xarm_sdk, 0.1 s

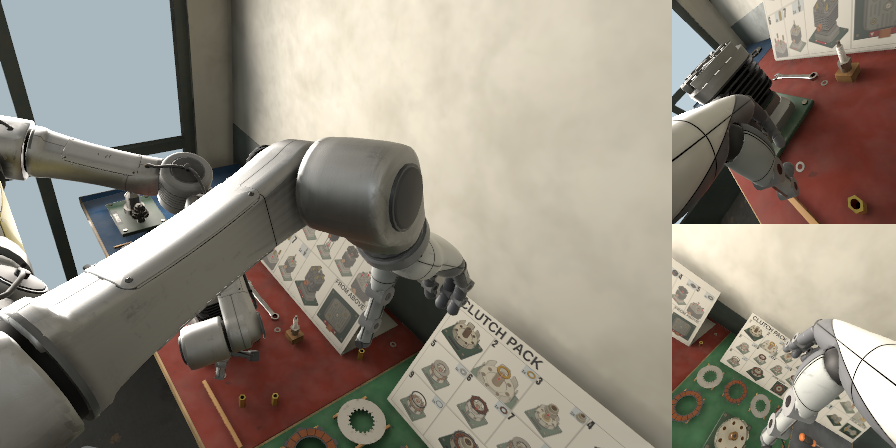R 474 -512 1373, 0 0 -100, 100 0 0, 104, tips 9 -10 133, 25 112 135, 7 113 135, -11 113 131. L 413 -133 899, 1 3 -100, -50 -87 -3, 12, tips 16 -31 122, 18 -71 123, 7 -47 80, -11 -44 71. Base. Camera 155 -748 1757, 53 62 -58, 80 -59 11
right.set_servo_cartesian([473.9, -512.1, 1373.2, -179.8, -0.2, 90.0])
right.set_gripper_position(850)
right.move_thumb(8.8, -10.0, 133.1)
right.move_index(24.9, 112.3, 134.9)
right.move_middle(6.5, 112.7, 135.3)
right.move_ring(-11.4, 113.1, 131.3)
left.set_servo_cartesian([413.4, -132.8, 899.3, -178.4, 0.0, -29.9])
left.set_gripper_position(100)
left.move_thumb(16.4, -30.8, 122.2)
left.move_index(17.7, -71.4, 123.4)
left.move_middle(7.0, -47.0, 80.1)
left.move_ring(-10.7, -43.6, 71.2)
base.move(0.0, 0.0, 0.0)

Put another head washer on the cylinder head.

right.set_servo_cartesian([473.8, -512.0, 1373.4, -179.9, -0.2, 90.0])
left.set_servo_cartesian([412.8, -131.5, 893.4, -178.3, 0.0, -29.8])
left.move_thumb(16.7, -30.3, 121.7)
left.move_index(17.3, -71.3, 123.6)
left.move_middle(7.0, -47.1, 80.8)
left.move_ring(-10.7, -42.9, 71.3)
base.move(0.1, 0.0, 0.0)
